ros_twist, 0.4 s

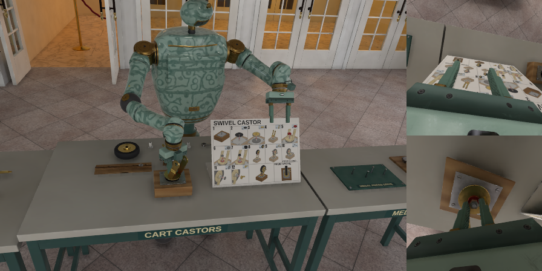R 549 -204 95, -3 -1 -100, -40 91 0, 21. L 569 260 300, 49 -10 -87, -19 -98 0, 60. Base. Camera 1600 -437 902, -82 28 -50, 29 95 6

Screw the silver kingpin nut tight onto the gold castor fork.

right_twist: {linear: {x: -0.001, y: 0.005, z: 0.001}, angular: {x: 0.05, y: 0.01, z: 2.14}}
right_gripper: {position: 0.022}
left_twist: {linear: {x: 0.000, y: 0.000, z: 0.000}, angular: {x: 0.00, y: 0.00, z: 0.00}}
left_gripper: {position: 0.060}
cmd_vel: {linear: {x: 0.000, y: 0.000}, angular: {z: 0.000}}
